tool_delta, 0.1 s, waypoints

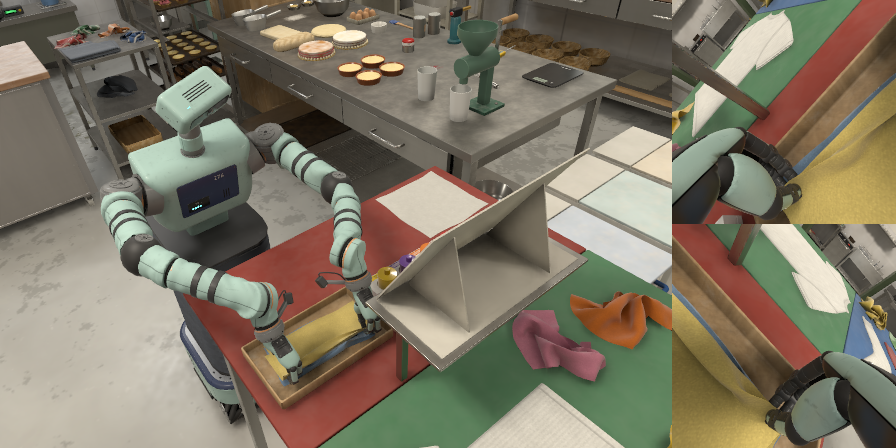R -171 960 676, -8 99 11, 59 14 -80, 1, tips 13 33 103, 18 45 104, 3 48 104. L 4 961 797, -8 99 12, -58 -14 80, 0, tips 13 -35 103, 18 -47 104, 3 -48 104. Base. Camera 1828, -4 62 78, 100 7 0

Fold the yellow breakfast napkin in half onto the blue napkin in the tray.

R500500499500500500499t501506498i500496498m500499500 L500500500t501495498i500504499m500501499 B500499500
